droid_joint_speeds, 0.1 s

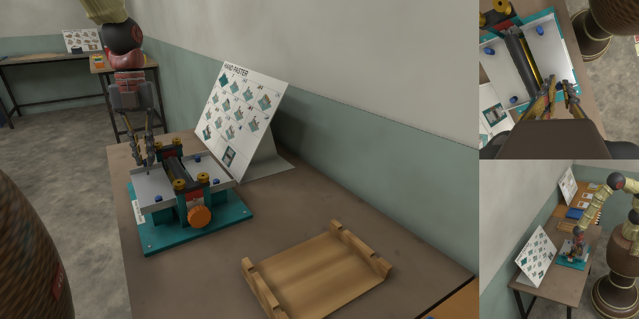R joints -41 7 47 99 -10 35 151, 371 256 119, -4 -17 -99, -98 21 0, 14. Torso joints 272. Base. Camera 388 -384 433, 30 82 -49, 93 -36 -3

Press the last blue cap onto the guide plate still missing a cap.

[-0.01, 0.00, 0.01, 0.00, 0.00, -0.01, 0.01, 0.94, 0.000, 0.000, 0.000, 0.00]
